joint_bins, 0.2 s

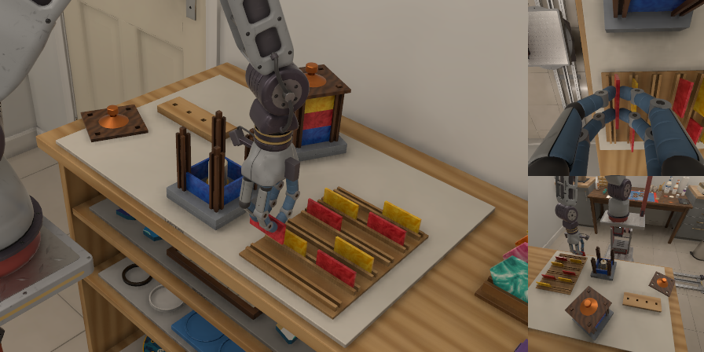R joints 26 33 126 0 21 -26, 601 -191 958, 0 0 -100, 100 0 0, 0, tips 19 -6 147, 18 10 146, -18 9 146, -18 -7 146. Torso joints 534. Camera -44 -733 1624, 62 54 -57, 68 -73 5

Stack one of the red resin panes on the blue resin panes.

111 116 125 128 143 145 0 128 128 128 128 128 128 128 128 128 128 128 128 128
